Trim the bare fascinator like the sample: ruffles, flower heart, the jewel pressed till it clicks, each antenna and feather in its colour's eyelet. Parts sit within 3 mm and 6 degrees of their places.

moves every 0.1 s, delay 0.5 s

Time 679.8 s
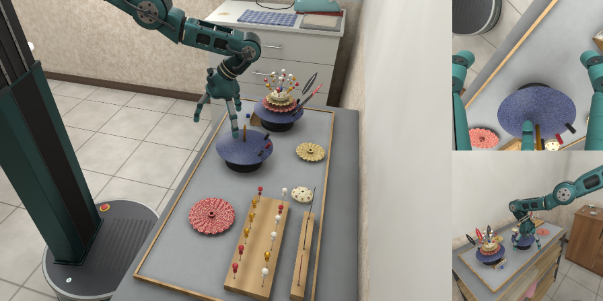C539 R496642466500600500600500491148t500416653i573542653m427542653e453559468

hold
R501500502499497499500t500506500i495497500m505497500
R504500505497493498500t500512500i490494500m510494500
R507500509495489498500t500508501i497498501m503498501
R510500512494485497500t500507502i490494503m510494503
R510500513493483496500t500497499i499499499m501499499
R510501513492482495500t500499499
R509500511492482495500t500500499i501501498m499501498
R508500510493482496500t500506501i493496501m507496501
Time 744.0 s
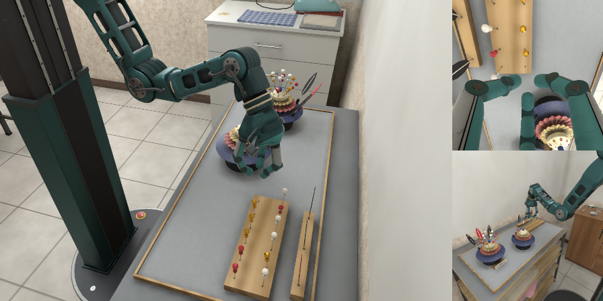C539 R516630391499600499433500574021t500481652i517510652m484509652e450593435

R500503500
hold
hold
Rt500502500i498499500m502499500
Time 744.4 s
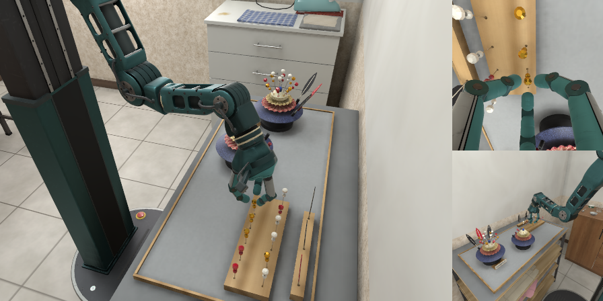C539 R515645386504600501436502577021t500481652i517510652m484509652e447595435

R500500500t500504500i496498500m504498500
Rt500504500
Rt500504500i496498500m504498500
Rt500504500i496498500m504498500
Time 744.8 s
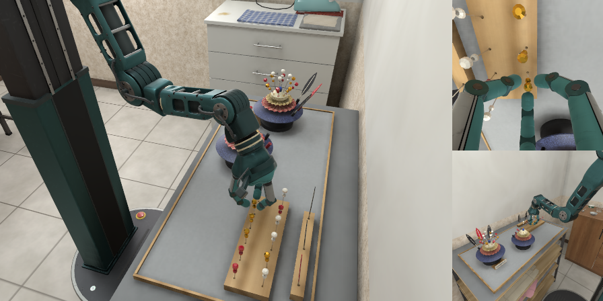C539 R515647386505600502436502577021t500481652i517510652m484509652e446595435

R500498500t500504500i496498500m504498500
R499490500t500501500i499500500m501500500
R499481501499500501500t500503498i495497497m506497497
R497477505t500507495i489494493m511494493
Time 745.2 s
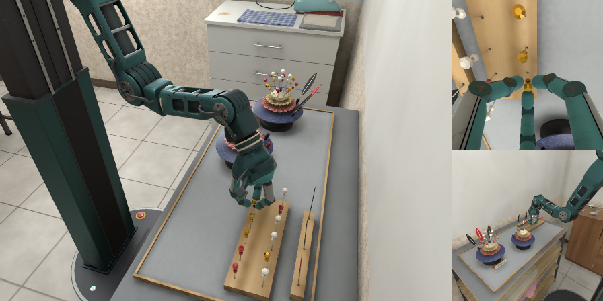C539 R515647386505600501436502577014t500485652i514508652m487508652e446595435

R496477513498499502500t500510494i486492491m514492491
R492478528496498505500i487493492
R490479542494497507500t500509496i488493493
R488480551492497507500
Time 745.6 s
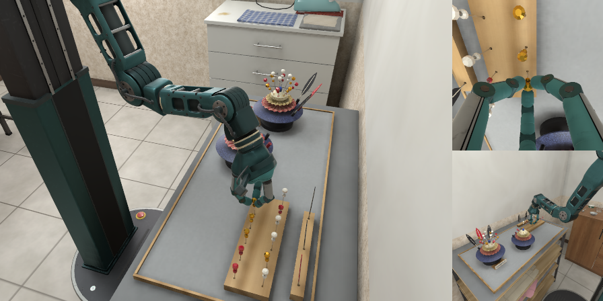C539 R515645386505600501436502577010t500487653i512507653m489507653e446595435

R488480554490497506500
R489481555489498504500
R489483555488498503500
R489484555487498500500
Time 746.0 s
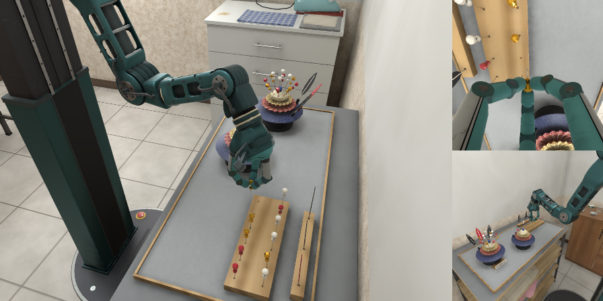C539 R513635393501600497435503576007t500488651i511506652m490506652e445596438

R489484555486499497500
R490485556486499494500
R492487556486499491500
R494490553487499488500
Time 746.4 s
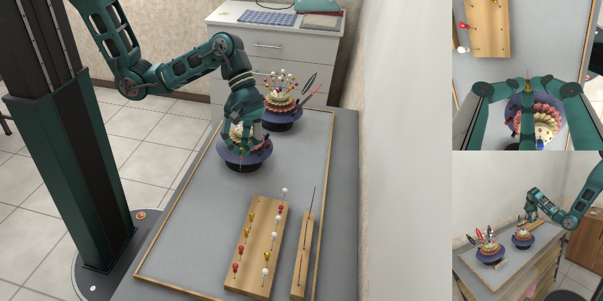C539 R508627415494598482432509572007t500489651i511506652m490506652e440599448

R496493549489499485500
R499497542491498485500
R501501535493498486500
R503505521496499490500
